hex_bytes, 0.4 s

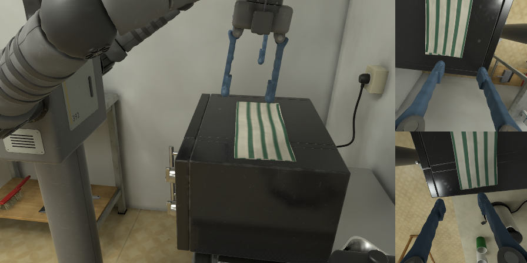R 100 190 603, -10 99 2, 99 10 -12, 70. L 142 189 927, -9 100 2, -99 -9 12, 70. Camera 1455, 0 42 91, 100 -1 0

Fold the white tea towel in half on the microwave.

80A7F77FD8008008006F27FA80B7FD8008008006F7
